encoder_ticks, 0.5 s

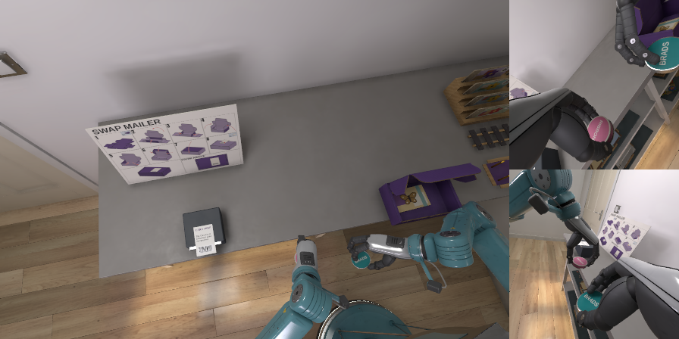R joints 78 20 -47 128 57 -90 64, 442 35 968, -13 41 -90, 87 49 10, 38, tips 15 18 124, 21 64 124, 3 78 125. L joints 78 45 -41 121 66 -93 30, 522 170 937, 0 0 -100, -86 52 0, 40, tips 16 -17 124, 21 -74 125, 4 -72 125. Torso joints 168. Base. Camera 526 327 1812, 32 -17 -93, -47 -88 0
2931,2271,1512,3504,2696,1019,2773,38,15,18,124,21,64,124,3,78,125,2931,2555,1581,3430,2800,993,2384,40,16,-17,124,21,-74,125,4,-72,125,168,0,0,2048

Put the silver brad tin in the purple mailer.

2932,2268,1510,3504,2695,1018,2775,23,14,29,123,21,64,124,4,67,123,2930,2558,1583,3432,2802,995,2384,26,16,-30,123,21,-65,123,4,-67,123,168,18,-127,1955
